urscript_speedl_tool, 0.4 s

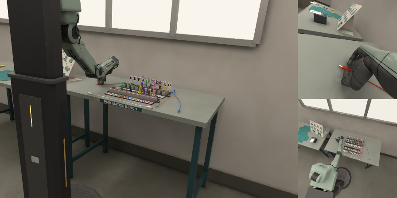R -386 535 1979, -21 97 -11, -48 0 88, 11, tips 22 35 129, 23 78 131, 8 52 89, -13 49 80. Base. Camera 1400, 2 31 95, 100 -7 0

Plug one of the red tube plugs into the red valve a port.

speedl(in_tool([0.000, -0.001, 0.020, 0.00, 0.00, 0.00]), a=5)
rq_move(248)
set_thumb([0.000, 0.012, 0.000])
set_index([0.003, -0.014, 0.000])
set_middle([0.000, 0.000, 0.000])
set_ring([0.000, 0.000, 0.000])
set_base([0.000, 0.000, 0.000])
